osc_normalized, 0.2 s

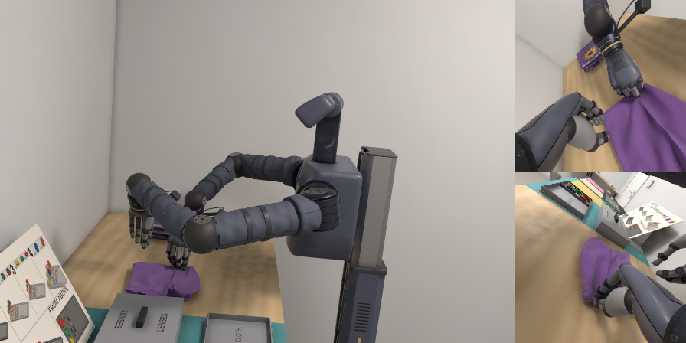R 450 -29 826, 1 7 -100, 20 98 7, 0, tips 12 39 125, 18 51 126, 4 51 126, -13 47 121, -27 49 109. L 561 53 922, 0 5 -100, -7 100 5, 17, tips 15 -31 125, 21 -63 125, 4 -63 125, -12 -63 122, -27 -66 109. Base. Camera 228 1734 1536, 1 -98 -21, -100 -3 9

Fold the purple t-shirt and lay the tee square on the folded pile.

[0.000, 0.000, 0.000, 0.000, 0.000, 0.000, 1.00, 0.000, 0.000, 0.000, 0.000, 0.000, 0.000, 0.000, 0.000, 0.000, 0.000, 0.000, 0.000, 0.000, 0.000, 0.000, 0.026, -0.079, -0.019, 0.020, 0.002, 0.014, 0.26, 0.000, 0.037, 0.000, 0.000, -0.038, 0.000, 0.000, -0.037, 0.000, 0.000, -0.031, 0.000, 0.000, -0.037, 0.000, 0.000, 0.000, 0.000]
